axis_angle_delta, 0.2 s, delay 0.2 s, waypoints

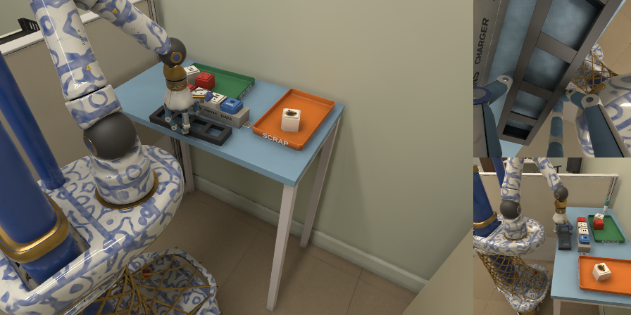R 324 82 896, 1 0 -100, -99 -17 -1, 49, tips 0 -68 145, 9 12 145, -3 13 146. Base. Camera -185 -598 1527, 55 49 -67, 66 -75 0

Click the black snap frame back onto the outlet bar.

position: 0.0 0.0 1.2; rotation: 0.01 -0.23 0.97 0.5; gripper: 3.4; thumb: 0.0 4.3 -0.4; index: -2.7 -2.6 -2.6; middle: 2.7 -3.2 -3.2
base: 0.0 0.0 0.0
